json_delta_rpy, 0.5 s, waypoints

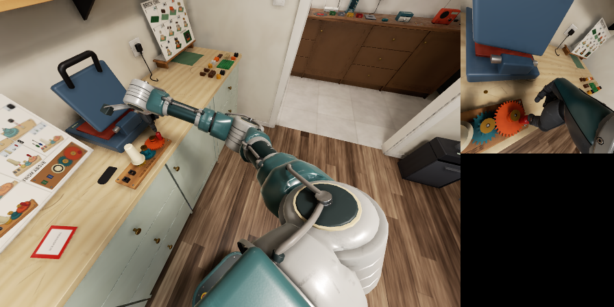R 695 -144 105, 1 0 -100, 97 -26 1, 17, tips 15 25 125, 15 69 126, 6 43 74, -10 41 66, -21 39 59. Base. Camera 110 -52 573, 45 -40 -80, -66 -75 0

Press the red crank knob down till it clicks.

{"arm": {"position": {"x": -0.7, "y": -0.2, "z": -7.0}, "rotation": {"roll": 0.1, "pitch": 0.1, "yaw": 0.0}, "grip": 0.18, "thumb": {"thumb_x": 0.1, "thumb_y": -0.1, "thumb_z": 0.0}, "index": {"index_x": -0.1, "index_y": -0.3, "index_z": -0.1}, "middle": {"middle_x": -0.1, "middle_y": 0.1, "middle_z": 0.2}, "ring": {"ring_x": -0.1, "ring_y": 0.1, "ring_z": 0.1}, "little": {"little_x": 0.3, "little_y": 0.1, "little_z": 0.1}}, "base": {"forward": -0.1, "left": 0.1, "turn_left": 0.0}}
